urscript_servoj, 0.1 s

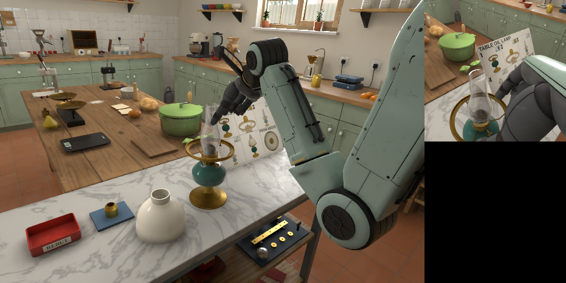R joints 2 1 136 -14 -92 59, 565 -34 364, 43 30 -85, 55 -83 -1, 49, tips 20 10 148, 19 102 150, 8 53 90, -13 48 80. Torso joints 796. Camera -26 415 614, 74 -53 -41, -56 -82 4
servoj([0.0298, 0.0203, 2.3806, -0.2474, -1.6142, 1.0292])
rq_move(147)
set_thumb([0.020, 0.010, 0.148])
set_index([0.019, 0.102, 0.150])
set_middle([0.008, 0.053, 0.090])
set_ring([-0.013, 0.048, 0.080])
set_torso([0.796])

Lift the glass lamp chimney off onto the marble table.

servoj([0.0809, 0.1440, 2.3154, -0.2624, -1.6835, 0.9980])
rq_move(148)
set_thumb([0.019, 0.009, 0.148])
set_middle([0.008, 0.052, 0.089])
set_ring([-0.013, 0.049, 0.079])
